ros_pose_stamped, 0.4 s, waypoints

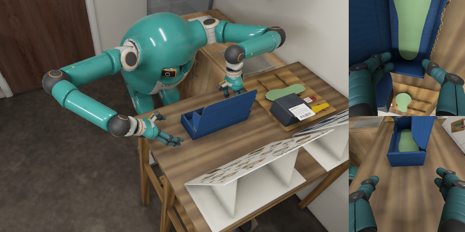R 466 -227 916, 6 85 -53, 100 -7 -1, 116, tips 0 -67 146, 12 66 147, -12 66 147. L 484 80 935, 19 12 -98, -98 7 -18, 59, tips 0 39 145, 12 -38 147, -12 -35 147. Base. Camera 992 -602 1716, -54 40 -74, 53 84 7
right_pose: {position: {x: 0.4665, y: -0.2266, z: 0.9157}, orientation: {x: -0.641, y: -0.596, z: -0.352, w: 0.332}}
right_gripper: {position: 0.1158}
right_thumb: {thumb_x: 0.0000, thumb_y: -0.0670, thumb_z: 0.1456}
right_index: {index_x: 0.0115, index_y: 0.0662, index_z: 0.1466}
right_middle: {middle_x: -0.0115, middle_y: 0.0657, middle_z: 0.1470}
left_pose: {position: {x: 0.4840, y: 0.0800, z: 0.9346}, orientation: {x: -0.682, y: 0.723, z: -0.021, w: 0.108}}
left_gripper: {position: 0.0587}
left_thumb: {thumb_x: 0.0000, thumb_y: 0.0393, thumb_z: 0.1454}
left_index: {index_x: 0.0115, index_y: -0.0383, index_z: 0.1467}
left_middle: {middle_x: -0.0115, middle_y: -0.0346, middle_z: 0.1465}
base: {forward: 0.0000, left: 0.0000, turn_left: 0.000}

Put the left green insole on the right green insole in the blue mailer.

right_pose: {position: {x: 0.4662, y: -0.2264, z: 0.9159}, orientation: {x: -0.641, y: -0.596, z: -0.352, w: 0.332}}
right_gripper: {position: 0.1155}
right_index: {index_x: 0.0115, index_y: 0.0664, index_z: 0.1468}
right_middle: {middle_x: -0.0115, middle_y: 0.0661, middle_z: 0.1469}
left_pose: {position: {x: 0.4363, y: 0.1359, z: 0.9671}, orientation: {x: -0.681, y: 0.731, z: -0.024, w: 0.021}}
left_gripper: {position: 0.0598}
left_thumb: {thumb_x: 0.0000, thumb_y: 0.0391, thumb_z: 0.1455}
left_index: {index_x: 0.0115, index_y: -0.0372, index_z: 0.1467}
left_middle: {middle_x: -0.0115, middle_y: -0.0375, middle_z: 0.1465}
base: {forward: -0.0003, left: -0.0001, turn_left: 0.000}
